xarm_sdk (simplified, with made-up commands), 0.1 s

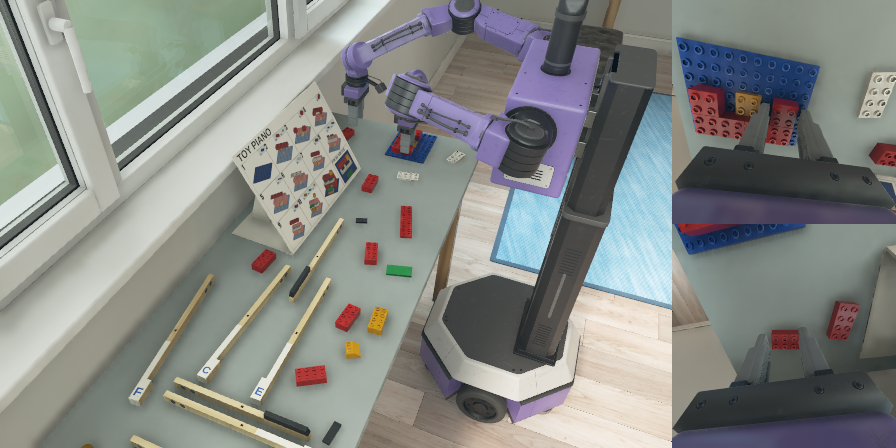R 611 -140 812, 0 0 -100, -1 100 0, 38. L 428 -124 765, 0 0 -100, -1 100 0, 38. Base. Camera 12 1337 1763, 31 -68 -66, -91 -41 -1
right.set_servo_cartesian([610.6, -140.1, 812.0, -180.0, 0.2, -179.2])
right.set_gripper_position(346)
left.set_servo_cartesian([427.6, -124.1, 764.6, -179.9, 0.1, -179.2])
left.set_gripper_position(346)
base.move(0.0, 0.0, 0.0)

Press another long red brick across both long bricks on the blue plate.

right.set_servo_cartesian([610.9, -134.2, 810.8, -180.0, 0.2, -180.4])
right.set_gripper_position(663)
left.set_servo_cartesian([426.3, -110.2, 786.7, -179.9, 0.1, -180.2])
left.set_gripper_position(645)
base.move(-0.3, 0.0, 0.0)
